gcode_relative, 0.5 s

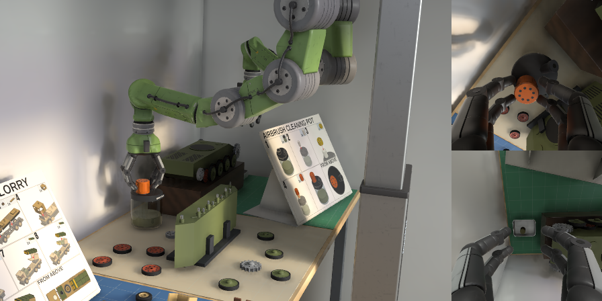R 394 -521 225, 0 0 -100, 6 100 0, 50, tips 18 -33 147, 18 33 147, -18 33 146, -18 -33 147. L 544 47 128, 0 0 -100, -79 -61 0, 37, tips 19 26 146, 18 -27 146, -18 -27 147, -18 25 146. Base. Camera -172 1569 639, 29 -93 -24, -95 -31 4

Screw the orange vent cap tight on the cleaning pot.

T1 G91 G1 X0.0 Y0.0 Z0.0 A0.0 B0.0 C0.0 S50.0
T2 G91 G1 X0.2 Y-0.5 Z3.0 A-0.2 B-0.2 C54.7 S38.1
T2 M100 (middle) 0.0 0.9 -0.7
T2 M100 (ring) 0.0 1.1 0.4
